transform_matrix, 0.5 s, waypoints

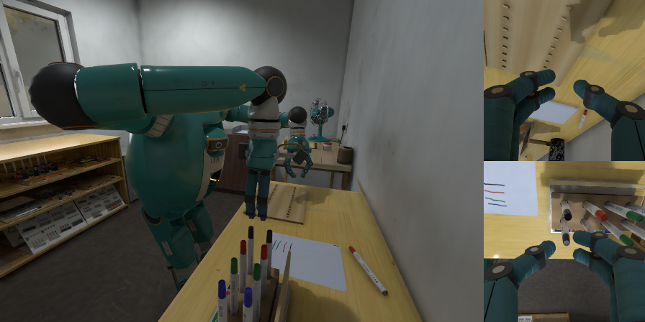R 409 -378 209, -1 -4 -100, 9 -100 4, 19, tips 0 -19 146, 12 18 146, -12 17 146. L 455 72 137, 11 -31 -94, 94 34 -1, 20, tips 0 19 145, 12 -18 146, -12 -18 147. Base. Camera 501 -767 428, -30 91 -28, 95 32 1
right matrix: 0.996 0.088 -0.011 0.409 0.087 -0.995 -0.042 -0.378 -0.014 0.041 -0.999 0.209; gripper: 0.019; thumb: 0.000 -0.019 0.146; index: 0.012 0.018 0.146; middle: -0.012 0.017 0.146
left matrix: -0.327 0.939 0.108 0.455 0.887 0.344 -0.309 0.072 -0.327 -0.005 -0.945 0.137; gripper: 0.020; thumb: 0.000 0.019 0.145; index: 0.012 -0.018 0.146; middle: -0.012 -0.018 0.147
base: 0.000 0.000 0.000

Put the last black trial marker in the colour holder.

right matrix: 0.996 0.087 -0.015 0.310 0.086 -0.995 -0.042 -0.360 -0.018 0.040 -0.999 0.255; gripper: 0.020
left matrix: -0.327 0.939 0.109 0.455 0.887 0.344 -0.309 0.072 -0.327 -0.005 -0.945 0.138; gripper: 0.019
